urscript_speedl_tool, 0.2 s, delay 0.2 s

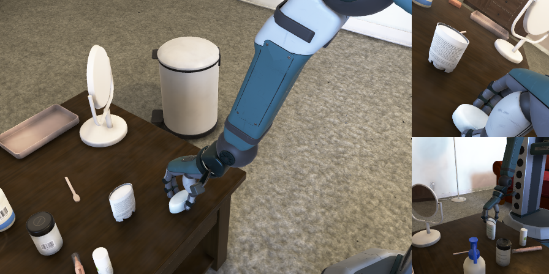R -56 661 548, -12 99 -11, -70 0 71, 33, tips 15 22 124, 21 73 126, 4 68 126. Camera 683, 0 66 75, 100 0 0

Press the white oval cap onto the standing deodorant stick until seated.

speedl(in_tool([0.000, 0.000, 0.000, 0.00, 0.00, 0.00]), a=5)
rq_move(218)
set_thumb([0.003, 0.013, -0.003])
set_index([0.000, -0.013, -0.002])
set_middle([0.000, -0.005, 0.000])
